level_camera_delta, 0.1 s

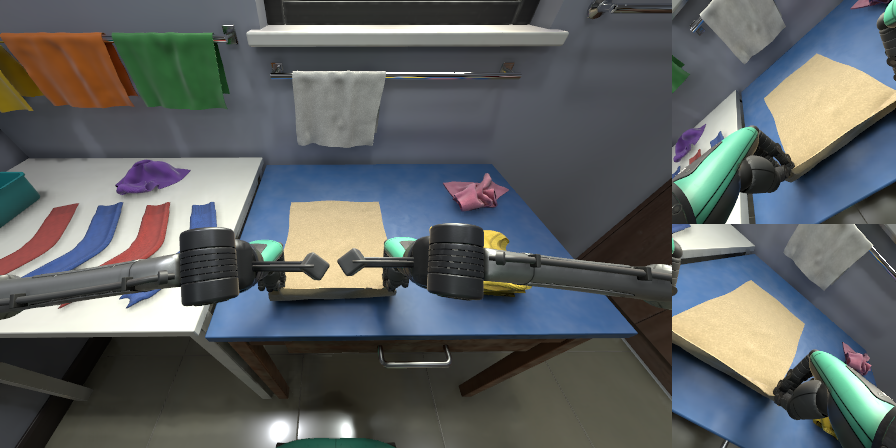R 102 397 236, -1 100 -5, 0 5 100, 0, tips 16 43 124, 22 51 126, 5 52 125, -13 47 122, -28 49 109. L -110 398 231, 0 100 -6, 1 -6 -100, 0, tips 14 -50 122, 23 -52 126, 3 -46 124, -12 -46 122, -28 -49 109. Base. Head 0 33. Camera 1219, 0 71 70, 100 0 0

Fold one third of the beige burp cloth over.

R500490519496500500500t505536479i497477489m500489494r500500500 L499491520496500500500t506470482i496522489m502507495l500500500 B500500500
